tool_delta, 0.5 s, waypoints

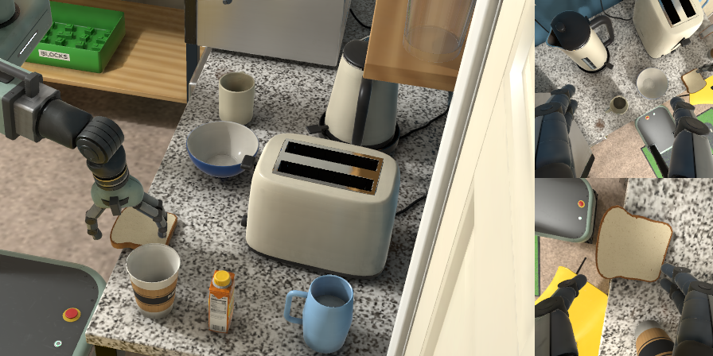R -193 1092 1074, 12 98 14, 99 -13 6, 103, tips 0 -61 146, 12 59 147, -12 59 147. L 18 775 1448, 29 92 -26, -68 0 -74, 126, tips 0 75 145, 12 -74 147, -12 -74 147. Camera 2035, 4 66 75, 100 -6 0

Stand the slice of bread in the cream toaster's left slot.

R488485508478520463468t500513500i500478500m500478500 L500500500
